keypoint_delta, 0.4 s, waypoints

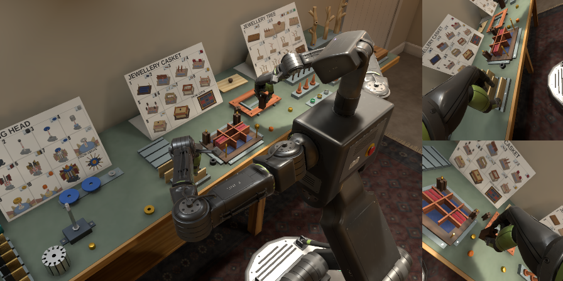R 206 957 1331, 0 100 -1, -80 0 60, 10, tips 15 28 124, 16 61 125, 7 45 63, -10 43 56, -22 42 51. L -62 1001 972, 1 100 0, -13 0 -99, 18, tips 15 -24 124, 15 -70 126, 7 -43 74, -10 -40 66, -22 -39 60. Base. Camera 1125, -1 67 75, 100 1 0

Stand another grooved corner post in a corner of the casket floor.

R403500385495500501513501493t501512497i502488496m500500500r500500500l501499500 L499500499500500497501500506t500500500i500500500m500500500r500500500l500500500 B500500500
